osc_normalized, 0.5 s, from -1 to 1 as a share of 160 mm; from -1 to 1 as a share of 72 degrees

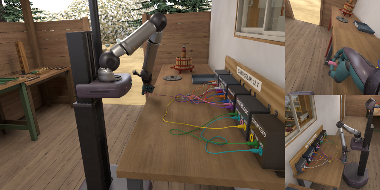R 188 355 828, -32 11 -94, 32 95 0, 1, tips 18 35 106, 19 57 107, 7 45 63, -10 43 55, -22 42 51. Base. Camera 435 -1075 1309, -17 93 -32, 99 16 -5

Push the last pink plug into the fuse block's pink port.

[-0.227, 0.079, 0.037, 0.000, 0.001, 0.003, 1.00, 0.002, -0.023, 0.014, -0.001, 0.016, 0.014, 0.000, 0.000, 0.000, 0.000, 0.000, 0.000, 0.000, 0.000, 0.000, 0.000, 0.000, 0.000]
